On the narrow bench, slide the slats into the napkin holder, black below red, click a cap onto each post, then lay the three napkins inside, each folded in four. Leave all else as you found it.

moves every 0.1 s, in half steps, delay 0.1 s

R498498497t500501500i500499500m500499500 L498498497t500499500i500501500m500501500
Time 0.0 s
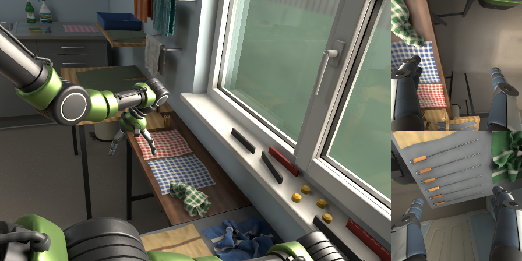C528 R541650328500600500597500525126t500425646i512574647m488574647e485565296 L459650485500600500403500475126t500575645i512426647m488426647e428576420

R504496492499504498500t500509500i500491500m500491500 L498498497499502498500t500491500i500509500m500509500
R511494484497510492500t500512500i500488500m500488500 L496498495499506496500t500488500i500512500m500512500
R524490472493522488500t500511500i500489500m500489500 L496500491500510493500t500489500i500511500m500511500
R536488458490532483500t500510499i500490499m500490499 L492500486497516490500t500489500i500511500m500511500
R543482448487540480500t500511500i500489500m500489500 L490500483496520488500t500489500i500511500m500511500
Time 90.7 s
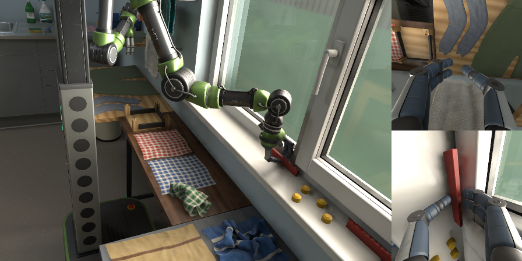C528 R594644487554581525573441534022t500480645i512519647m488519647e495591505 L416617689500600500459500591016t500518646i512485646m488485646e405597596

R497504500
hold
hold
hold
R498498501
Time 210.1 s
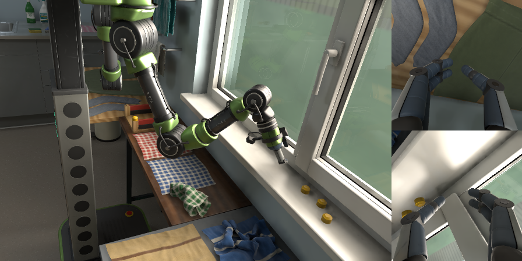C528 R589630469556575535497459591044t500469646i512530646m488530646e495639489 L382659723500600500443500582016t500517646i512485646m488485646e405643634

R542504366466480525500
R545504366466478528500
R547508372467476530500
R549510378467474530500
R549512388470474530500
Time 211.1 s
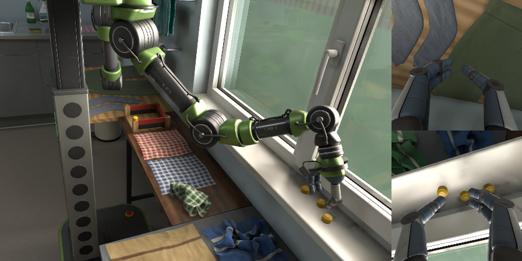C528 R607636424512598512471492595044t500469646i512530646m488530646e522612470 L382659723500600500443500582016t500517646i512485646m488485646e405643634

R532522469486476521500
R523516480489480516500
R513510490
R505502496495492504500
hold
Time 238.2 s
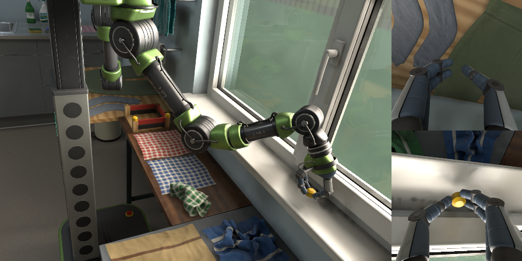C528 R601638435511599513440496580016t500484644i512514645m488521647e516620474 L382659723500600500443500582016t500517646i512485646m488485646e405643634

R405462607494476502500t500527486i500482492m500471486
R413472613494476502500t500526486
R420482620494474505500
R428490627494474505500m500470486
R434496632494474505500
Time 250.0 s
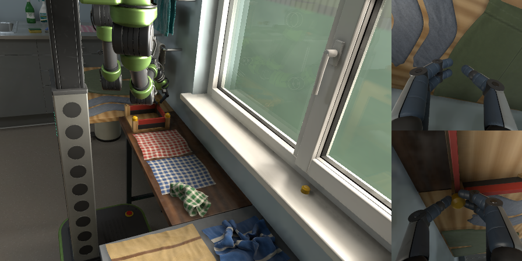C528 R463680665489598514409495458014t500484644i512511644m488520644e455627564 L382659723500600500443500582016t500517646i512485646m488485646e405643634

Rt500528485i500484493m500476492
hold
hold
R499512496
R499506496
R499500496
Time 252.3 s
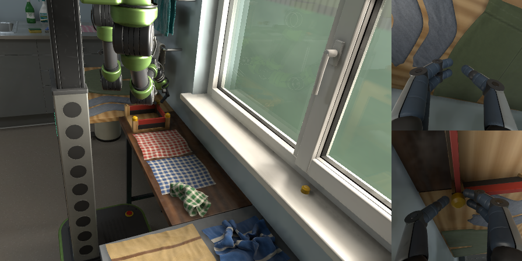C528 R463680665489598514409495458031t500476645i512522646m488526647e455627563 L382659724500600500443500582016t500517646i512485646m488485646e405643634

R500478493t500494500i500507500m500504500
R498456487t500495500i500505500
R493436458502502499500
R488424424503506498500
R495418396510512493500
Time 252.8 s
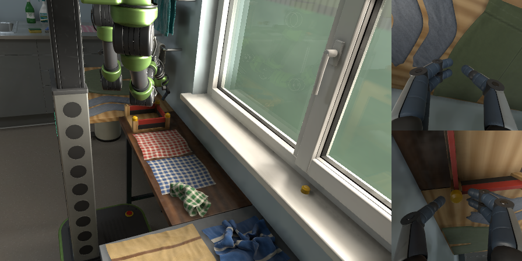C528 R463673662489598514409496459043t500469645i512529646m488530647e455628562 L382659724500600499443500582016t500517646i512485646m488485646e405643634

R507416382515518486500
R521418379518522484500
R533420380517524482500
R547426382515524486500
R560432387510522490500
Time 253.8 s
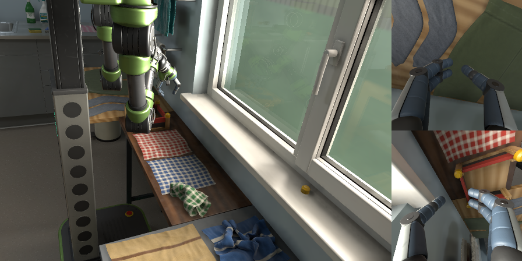C528 R481646620505596528402511483043t500469645i512529646m488530647e457644531 L382659724500600500443500582016t500517646i512485646m488485646e405643634

R596466395492508503500
R597468397492508503500
R600470397492508503500
R600472397492506503500
R600474397492504503500
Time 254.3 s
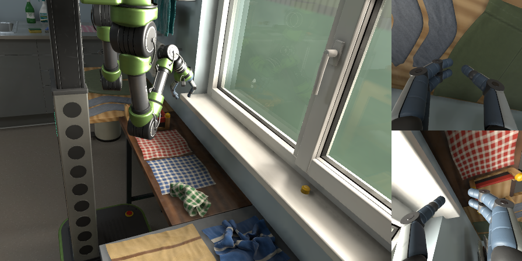C528 R501639600504597524401507488043t500469645i512529646m488530647e462646525 L382659724500600500443500582016t500517646i512485646m488485646e405643634

R599476395492504503500
R599478395492504503500
R598478394494506502500
R597478392493506500500
R594480389494508499500
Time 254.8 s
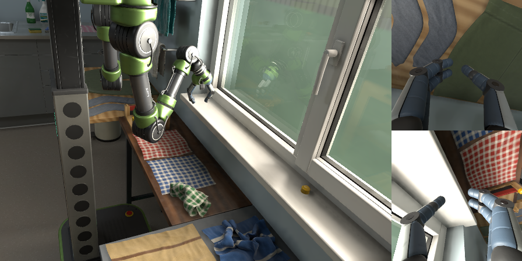C528 R521635580502598520401504490043t500469645i512529646m488530647e468646521 L382659724500600500443500582016t500517646i512485646m488485646e405643634

R591480389494510499500
R589482385496512498500
R583482390498512497500
R557488417498510497500
R533492450499506498500
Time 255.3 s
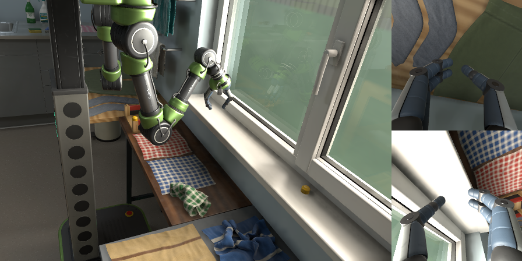C528 R539631559504599517400504497043t500469645i512529646m488530647e475645518 L382659724500600500443500582016t500517646i512485646m488485646e405643634

hold
R502498493
hold
hold
R523496460500508500500
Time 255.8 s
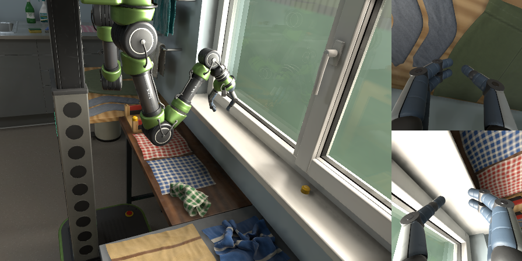C528 R541631555504599516400505499043t500469645i512529646m488530647e477645517 L382659724500600499443500582016t500517646i512485646m488485646e405643634

R545490424500514497500
R564486389500522497500
R569486375500526497500
R567488369500530497500
R564488369502534496500
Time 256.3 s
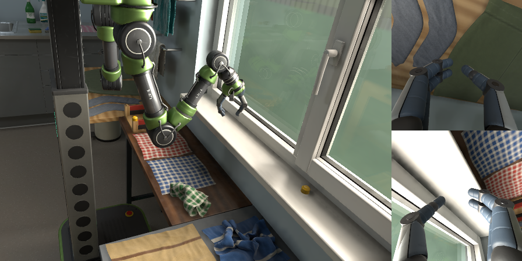C528 R551629539507598516401505510043t500469645i512529646m488530647e481644514 L382659723500600500443500582016t500517646i512485646m488485646e405643634

R560490367502540496500
R557490367505544496500
R555494366505548496500
R553496367506550495500
R551502369505550496500
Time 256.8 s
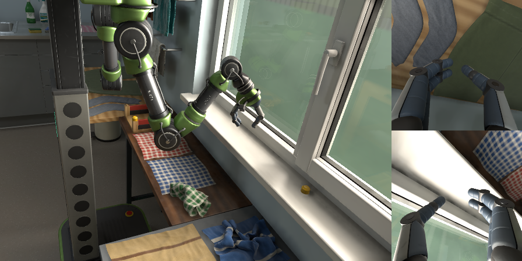C528 R564627514513598516408507538043t500469645i512529646m488530647e488643507 L382659724500600500443500582016t500517646i512485646m488485646e405643634

R551504372505550496500
R553510370506550498500
R555512371504548499500
R557518369504544499500
R559522368503538500500
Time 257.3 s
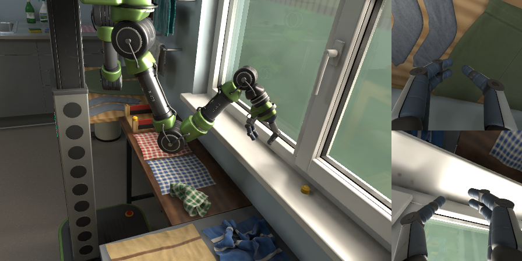C528 R575629489520597515425505566043t500469645i512529646m488530647e493641500 L382659723500600500443500582016t500517646i512485646m488485646e405643634

R556526368502530503500
R553530367502524506500
R546532365502516506500
R541534364503508508500
R532536363505502506500
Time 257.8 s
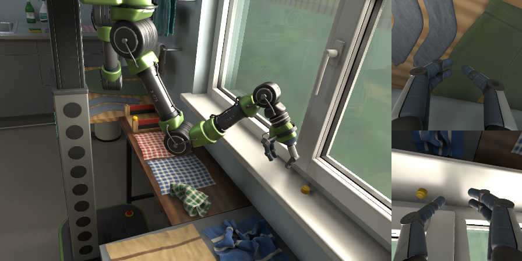C528 R586635463519597513438501579043t500469645i512529646m488530647e501636490 L382659723500600500443500582016t500517646i512485646m488485646e405643634

R530536367506498508500
R539538393505498506500
R553540427504498505500
R557534472502498503500
R552526503
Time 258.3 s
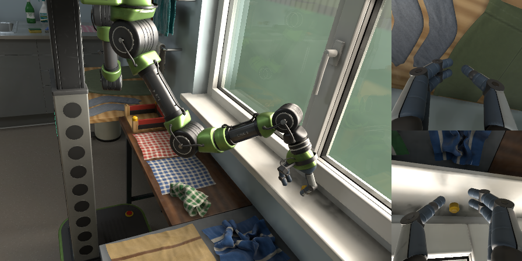C528 R594642442513598517438495578043t500469645i512529646m488530647e507629479 L382659723500600500443500582016t500517646i512485646m488485646e405643634

R534514515
hold
hold
hold
hold
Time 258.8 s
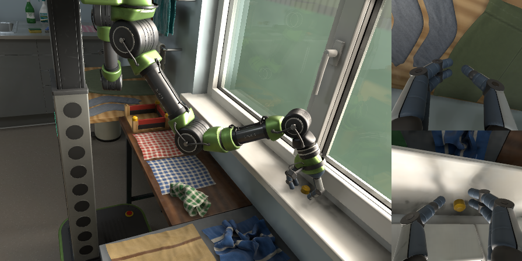C528 R600645443513598517438494578043t500469645i512529646m488530647e511627479 L382659723500600500443500582016t500517646i512485646m488485646e405643634

hold
hold
hold
R498498501
R497498502
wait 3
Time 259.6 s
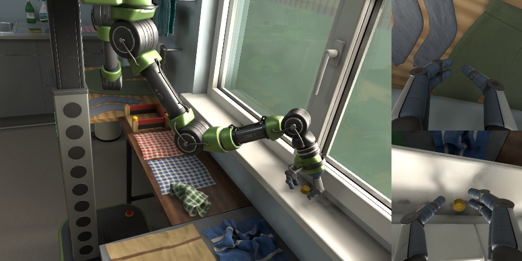C528 R600645444513598517438494578043t500469645i512529646m488530647e511627479 L382659723500600500443500582016t500517646i512485646m488485646e405643634

hold
R502500503
R508502507
R514506512
R519508516
R520508517
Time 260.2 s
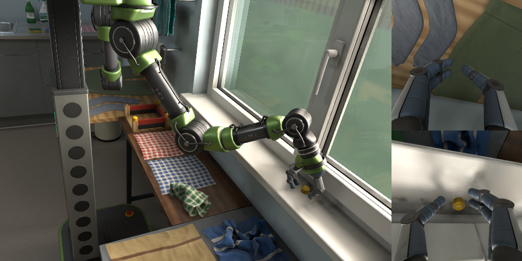C528 R602646445513598517438494578043t500469645i512529646m488530647e511627480 L382659723500600500443500582016t500517646i512485646m488485646e405643634

R520508517
R516506515
R512504513
hold
R502500503
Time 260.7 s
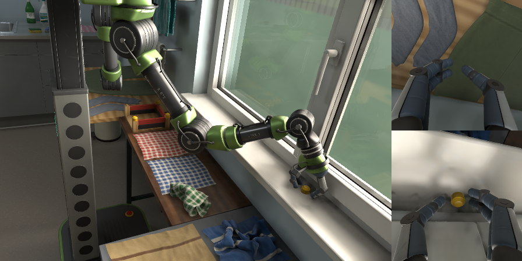C528 R605647448513598517438494578043t500469645i512529646m488530647e513626481 L382659723500600500443500582016t500517646i512485646m488485646e405643634

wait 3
Rt500499501
Rt500508500i500492500m500492500
R498500497t500511500i500489500m500488500
R496502495t500512500i500489500m500488500
Rt500512500i500489500m500488500
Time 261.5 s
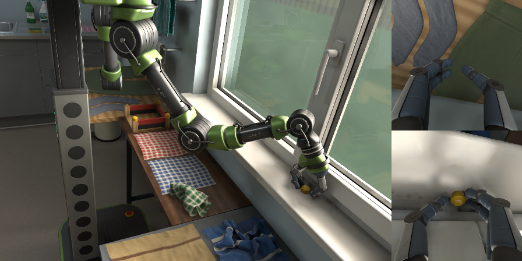C528 R606647448513598517438495578028t500477645i512522646m488522647e513626481 L382659723500600500443500582016t500517646i512485646m488485646e405643634

Rt500504499i500498500m500497499
R497500500498500501500t500514494i500491496m500488495
R497502500t500524487i500484492m500479490
Rt500526486i500482492m500476490
Rt500519491i500488495m500481492
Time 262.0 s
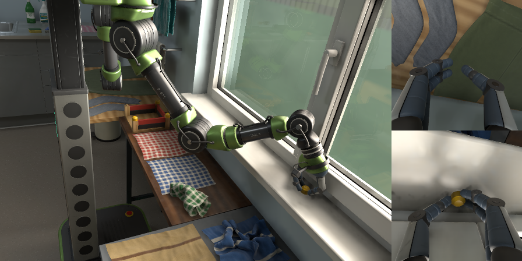C528 R605648448513598517438495578017t500483644i512515645m488520646e513626481 L382659723500600500443500582016t500517646i512485646m488485646e405643634

Rt500517492
hold
R490494493
R474486479
R450472467
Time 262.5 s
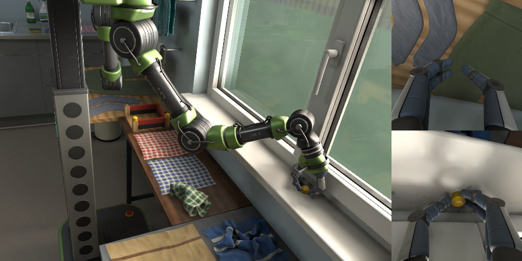C528 R605647448513598516438495578017t500483644i512515645m488520646e513626481 L382659723500600500443500582016t500517646i512485646m488485646e405643634

R423456458500498500500
R411446482497492502500
R413444528494486505500
R425448579490478507500t500520490i500487495m500479491
R434454612489476508500t500523489i500484494m500476490
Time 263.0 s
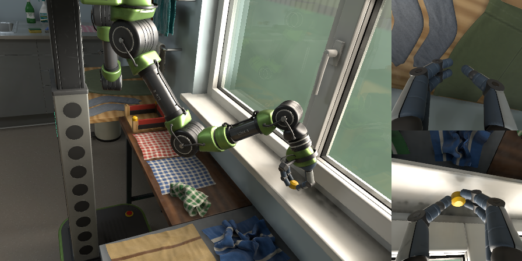C528 R591639445511598515435496575017t500483644i512515645m488520646e508629479 L382659723500600500443500582016t500517646i512485646m488485646e405643634

R438464627489474508500t500526486i500482492m500474488
R441474632489474508500
R441484635491474504500t500525487
R442492636491474504500
R443498638494474502500
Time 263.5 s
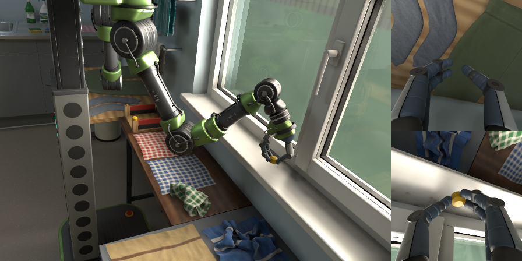C528 R579633469505600508423499563016t500484643i512515645m488520646e502635490 L382659723500600500443500582016t500517646i512485646m488485646e405643634

R444502635494474502500
R444506635496474501500
R441506632494474499500
R439508631496474498500
R437508630496474498500t500522489i500484494m500475489
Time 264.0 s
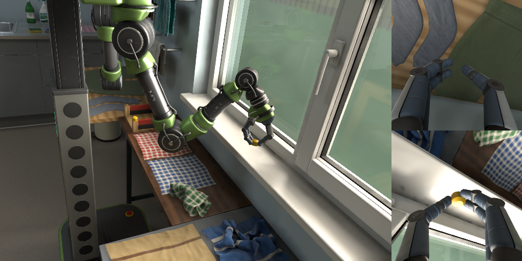C528 R568634496504600504413501549016t500484643i512515645m488520646e493641502 L382659723500600500443500582016t500517646i512485646m488485646e405643634

R435508629498472497500t500517492i500488495m500479491
R433508628499472498500t500520491i500486495m500477490
R431508627499472498500t500524488i500484493m500474488
R429506626500472497500t500525487i500483492
R428506624500472497500
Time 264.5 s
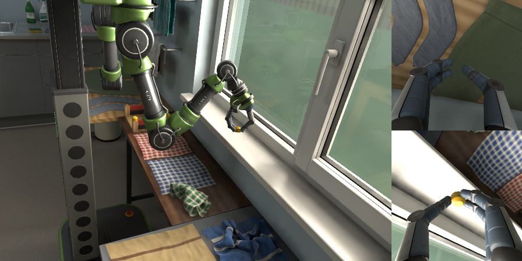C528 R555635521505600502405504532016t500483643i512515645m488519646e481645510 L382659724500600500443500582016t500517646i512485646m488485646e405643634

R426506621500470497500m500474488
R436504601500476497500i500483493
R458504564502484499500
hold
R493500508t500520491i500487495m500477490
